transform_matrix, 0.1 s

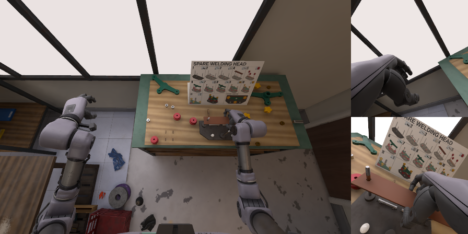R 481 -303 114, 0 18 -98, 100 -7 -1, 27, tips 16 18 108, 23 75 109, 5 45 62, -12 43 56, -28 40 51. L 470 380 311, 33 7 -94, -92 -19 -34, 52, tips 15 -13 124, 24 -80 126, 5 -80 125, -11 -40 66, -27 -38 60. Base. Head 0 69. Camera 216 0 854, 36 0 -93, 0 -100 0
right matrix: 0.068 0.998 0.003 0.481 0.981 -0.067 0.180 -0.303 0.180 -0.009 -0.984 0.114; gripper: 0.027; thumb: 0.016 0.018 0.108; index: 0.023 0.075 0.109; middle: 0.005 0.045 0.062; ring: -0.012 0.043 0.056; little: -0.028 0.040 0.051
left matrix: 0.201 -0.921 0.334 0.470 -0.980 -0.189 0.070 0.380 -0.001 -0.341 -0.940 0.311; gripper: 0.052; thumb: 0.015 -0.013 0.124; index: 0.024 -0.080 0.126; middle: 0.005 -0.080 0.125; ring: -0.011 -0.040 0.066; little: -0.027 -0.038 0.060
base: 0.000 0.000 0.000
head: 0.002 1.198

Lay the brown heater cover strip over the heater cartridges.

right matrix: 0.068 0.998 0.005 0.481 0.981 -0.067 0.180 -0.303 0.180 -0.007 -0.984 0.077; gripper: 0.012; thumb: 0.018 0.031 0.105; index: 0.022 0.062 0.105
left matrix: 0.201 -0.921 0.334 0.470 -0.980 -0.189 0.069 0.380 -0.001 -0.341 -0.940 0.311; index: 0.023 -0.081 0.126
